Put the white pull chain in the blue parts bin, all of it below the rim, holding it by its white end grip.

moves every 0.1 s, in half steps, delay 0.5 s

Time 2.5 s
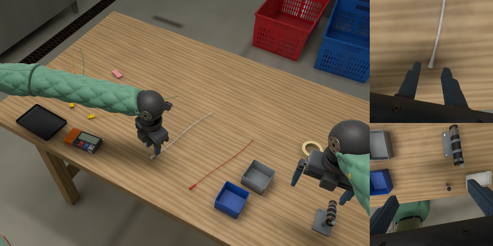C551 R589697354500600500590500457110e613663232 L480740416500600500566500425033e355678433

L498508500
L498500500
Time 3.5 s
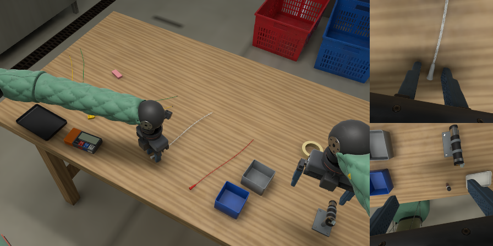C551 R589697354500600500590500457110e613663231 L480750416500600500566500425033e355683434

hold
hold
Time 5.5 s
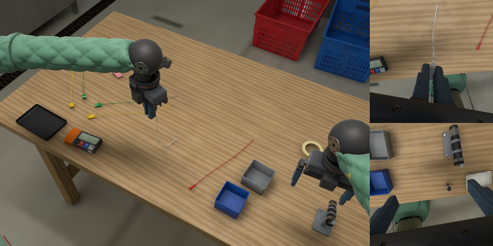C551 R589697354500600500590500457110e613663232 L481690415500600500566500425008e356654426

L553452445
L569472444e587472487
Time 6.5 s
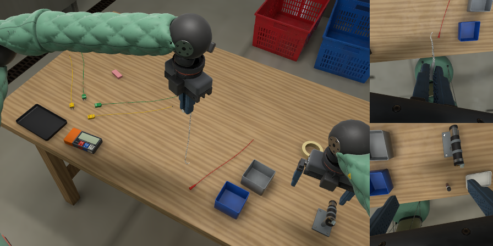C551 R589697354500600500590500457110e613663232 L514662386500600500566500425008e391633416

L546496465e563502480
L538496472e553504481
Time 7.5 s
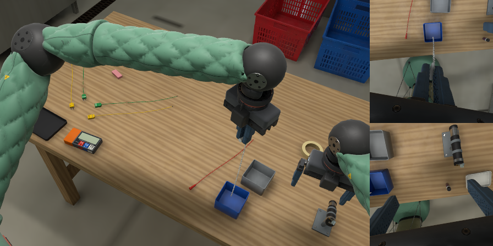C551 R589697354500600500590500457110e613662232 L539662369500600500566500425008e419629406

L496496500
hold
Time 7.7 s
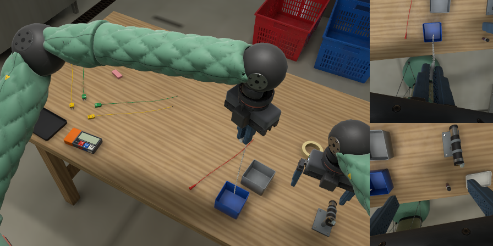C551 R589697354500600500590500457110e613663232 L539662369500600500566500425008e420629406

hold
L498504498
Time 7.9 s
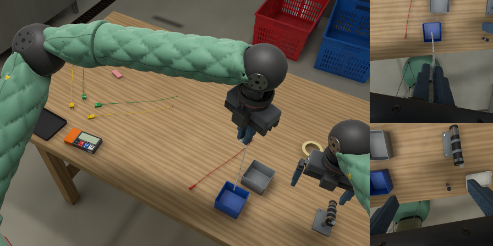C551 R589697354500600500590500457110e613663232 L539662369500600500566500425008e420629405

L498514498
L496528498
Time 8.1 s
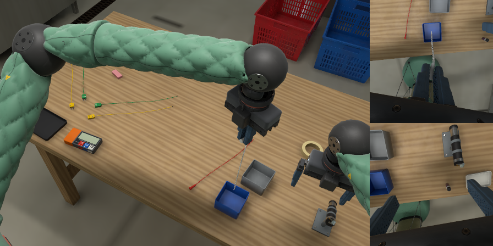C551 R589697354500600500590500457110e613663232 L539662369500600500566500425008e420629406

L496542500
L498560500
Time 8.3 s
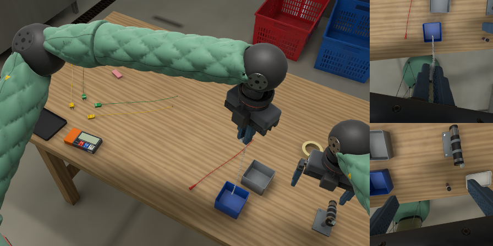C551 R589697354500600500590500457110e613663232 L539662369500600500566500425008e420629406

L498574500e513536517
L498584500e513538517
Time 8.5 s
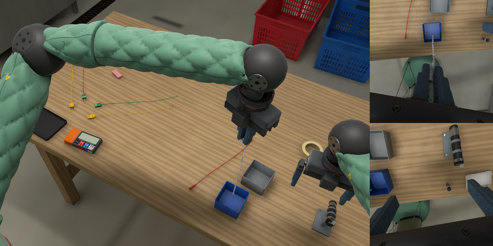C551 R589697354500600500590500457110e613663232 L539664369500600500566500425008e420629406

L498586500e513544521
L498586500e517548521
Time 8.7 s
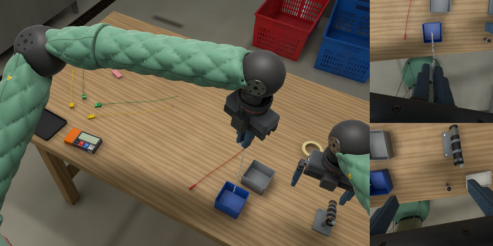C551 R589697354500600500590500457110e613663232 L539670369500600500566500425008e420632408

L498588500e517550519
L498586500e517548517
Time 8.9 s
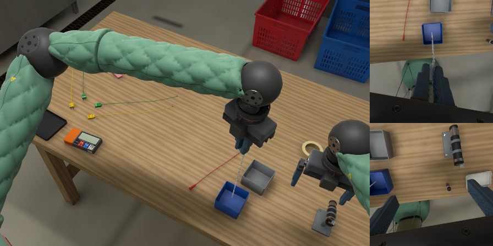C551 R589697354500600500590500457110e613663232 L540677369500600500566500425008e420635409

L500586500e517548517
L500588500e519550515
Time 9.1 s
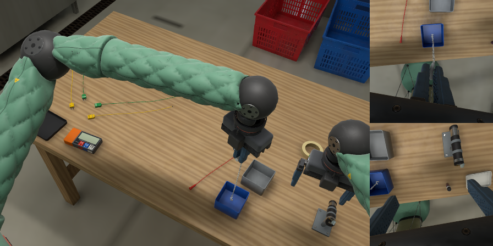C551 R589697354500600500590500457110e613663232 L540689369500600500566500425008e420639412

L500586502e519552515
L500586502e521554513
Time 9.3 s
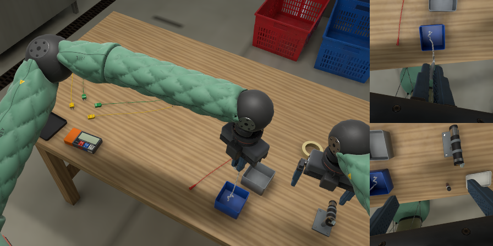C551 R589697354500600500590500457110e613663232 L540699370500600500566500425008e421643414

L502588502e521552511
L502584502e523552509
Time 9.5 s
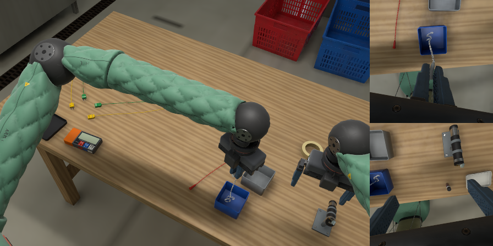C551 R589697354500600500590500457110e613663232 L540709370500600500566500425008e422647416

L502584502e521550509
L500570502
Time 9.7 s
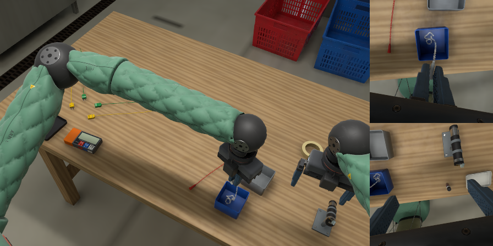C551 R589697354500600500590500457110e613663232 L540717370500600500566500425008e423652417

L500556500
L500540500
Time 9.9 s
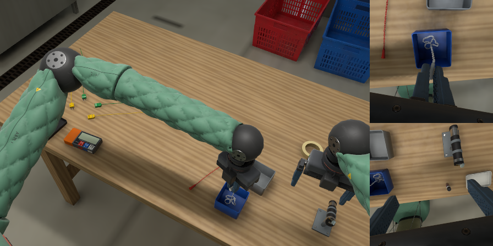C551 R589697354500600500590500457110e613663232 L541726370500600500566500425008e424657418

L498528500
L498512500
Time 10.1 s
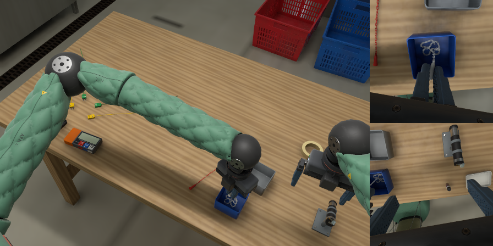C551 R589697354500600500590500457110e613663232 L541738371500600500566500425008e426661419

hold
hold
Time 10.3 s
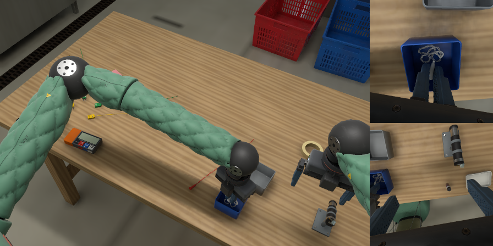C551 R589697354500600500590500457110e613663232 L542743371500600500566500425008e427665420

hold
hold
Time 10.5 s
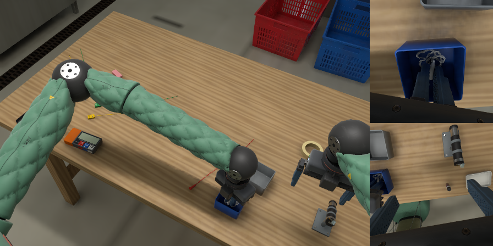C551 R589697354500600500590500457110e613663232 L542747371500600500566500425008e428667421

L498496500500500500511
hold
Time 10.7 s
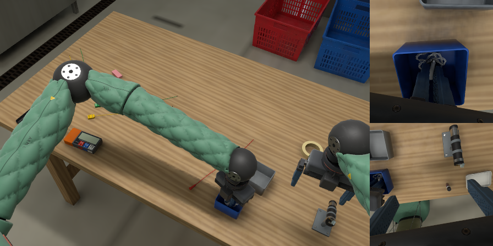C551 R589697354500600500590500457110e613663232 L542747371500600500566500425008e428668421

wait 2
L498494500
L498484500
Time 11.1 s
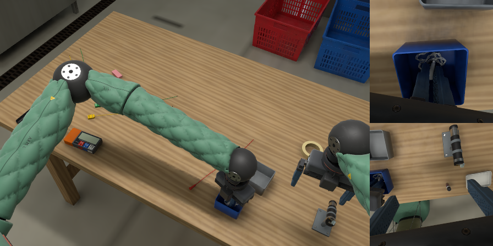C551 R589697354500600500590500457110e613663232 L542747371500600500566500425008e428668421

L496468498
L496444498
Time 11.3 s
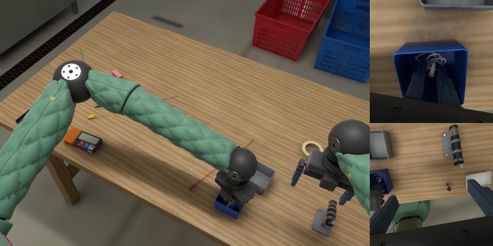C551 R589697354500600500590500457110e613663232 L542747371500600500566500425019e428668421

L498422500e499468490
L498408500e499460488
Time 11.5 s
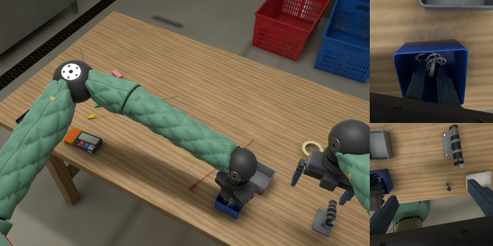C551 R589697354500600500590500457110e613663232 L542747371500600500566500425019e428668421

L498402498e499464488
L498408498e499466488
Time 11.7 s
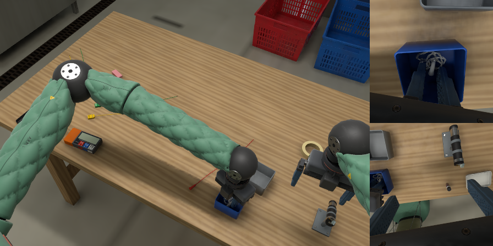C551 R589697354500600500590500457110e613663232 L542744371500600500566500425019e427666421

L498418500500500500525e501472488
L498440500e505482490
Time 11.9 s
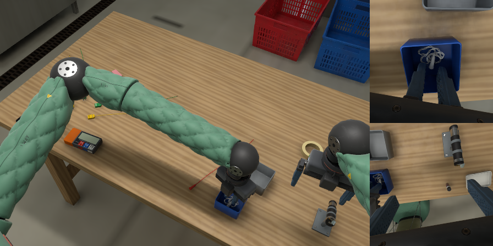C551 R589697354500600500590500457110e613663232 L542734371500600500566500425019e426662420

L496464500
L496482500
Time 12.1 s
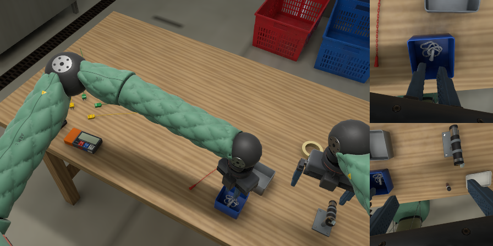C551 R589697354500600500590500457110e613663232 L542723371500600500566500425019e425657418

hold
hold
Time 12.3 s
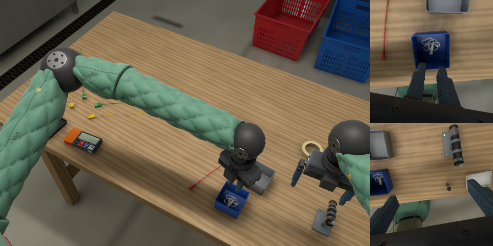C551 R589697354500600500590500457110e613663232 L542717371500600500566500425019e424652417

hold
hold
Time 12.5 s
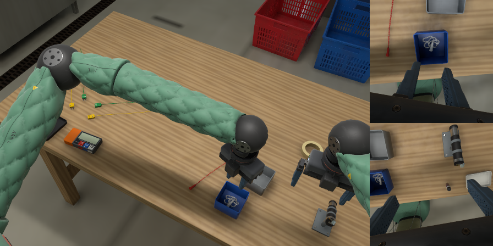C551 R589697354500600500590500457110e613663232 L542712371500600500566500425044e423651416

hold
hold
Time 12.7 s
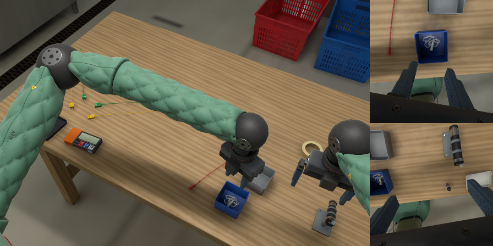C551 R589697354500600500590500457110e613663232 L542712371500600500566500425044e423650416

hold
hold
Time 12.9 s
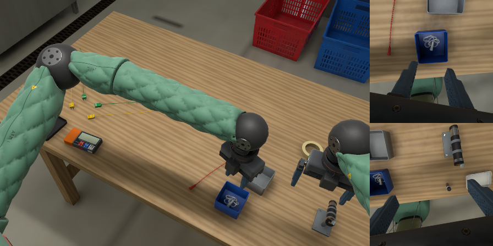C551 R589697354500600500590500457110e613663232 L542712371500600500566500425044e423650416

hold
hold
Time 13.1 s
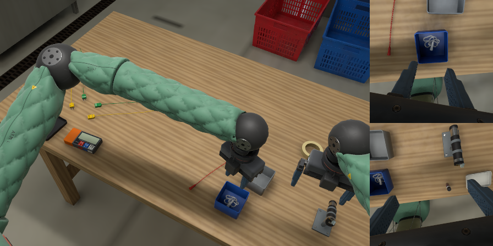C551 R589697354500600500590500457110e613663232 L542712371500600500566500425044e423650416

hold
hold
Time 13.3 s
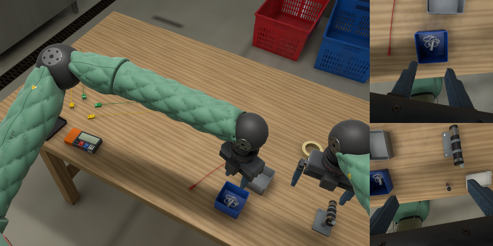C551 R589697354500600500590500457110e613663232 L542712371500600500566500425044e423650416

done
